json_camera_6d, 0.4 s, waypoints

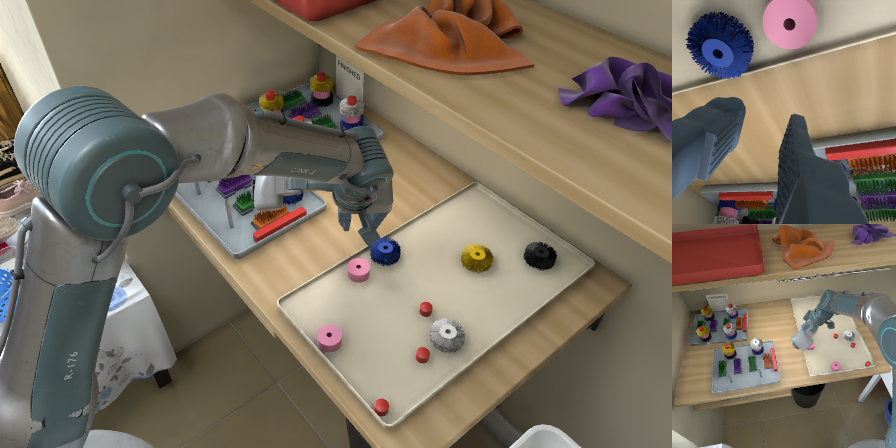R 24 -6 1020, -4 32 95, -100 2 -4, 29. Base. Camera 816, -1 -71 -70
{"arm": {"position": [0.024, -0.006, 1.020], "rotation": [0.029, 0.948, -0.317, -0.999, 0.017, -0.043], "gripper": 0.029}, "base": [0.000, 0.000, 0.000]}

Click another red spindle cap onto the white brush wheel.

{"arm": {"position": [0.131, 0.102, 0.959], "rotation": [-0.072, 0.893, -0.445, -0.997, -0.070, 0.020], "gripper": 0.029}, "base": [0.000, 0.000, 0.000]}
